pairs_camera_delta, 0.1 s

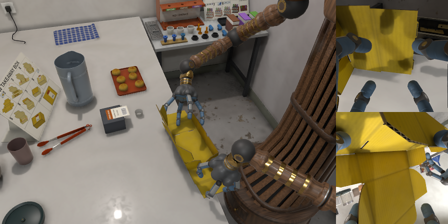R 77 38 1387, -8 97 -23, 24 -21 -95, 174, tips 0 -95 179, 97 -1 179, 0 98 179, -98 -1 179. L 193 297 1182, -24 58 78, 87 49 -10, 94, tips 0 57 179, 57 0 179, 0 -57 179, -56 0 179. Base. Camera 1836, 0 -72 -69

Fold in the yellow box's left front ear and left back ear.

R: position x=+1 y=+5 z=+4 rotation rx=-0.5 ry=+0.7 rz=-0.6 grip=+22 thumb thumb_x=+0 thumb_y=-25 thumb_z=-8 index index_x=-2 index_y=+4 index_z=+0 middle middle_x=+0 middle_y=-1 middle_z=+0 ring ring_x=+0 ring_y=+4 ring_z=-1 | L: position x=-1 y=+1 z=+0 rotation rx=-0.2 ry=+0.1 rz=-0.2 grip=+1 thumb thumb_x=+0 thumb_y=+0 thumb_z=+0 index index_x=+0 index_y=+0 index_z=+0 middle middle_x=-1 middle_y=+0 middle_z=+0 ring ring_x=+0 ring_y=+0 ring_z=+0 | base forward=+0 left=+0 turn_left=+0.0
